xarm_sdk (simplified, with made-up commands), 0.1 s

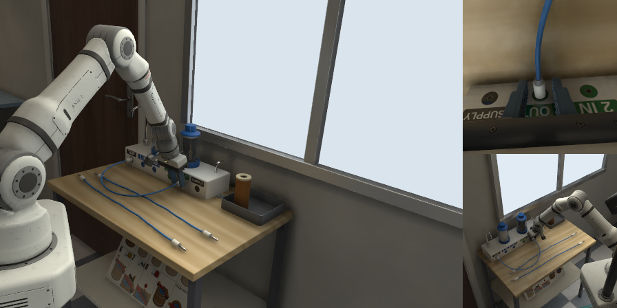R 559 416 40, 31 14 -94, -42 91 0, 32. Camera 134 -813 616, 43 84 -33, 90 -43 8
arm.set_servo_cartesian([559.0, 415.6, 39.9, -179.8, 19.9, -155.1])
arm.set_gripper_position(250)

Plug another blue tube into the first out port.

arm.set_servo_cartesian([544.3, 418.4, 60.3, -179.8, 19.9, -151.2])
arm.set_gripper_position(219)
